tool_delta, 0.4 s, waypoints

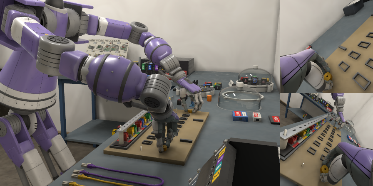R 69 352 884, 2 100 5, 37 -5 93, 24, tips 15 27 124, 24 66 126, 6 67 125, -10 40 66. L 219 353 1306, 5 100 -3, -83 6 56, 26, tips 15 -26 124, 24 -67 126, 7 -67 125, -10 -40 66. Base. Camera 384, 0 21 98, 100 0 0

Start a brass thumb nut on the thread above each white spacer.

R501500500500501500494t500501500i500497500m500492500r500500500 L500501499500500500478t500497500i500506500m500508500r500500500 B499500500
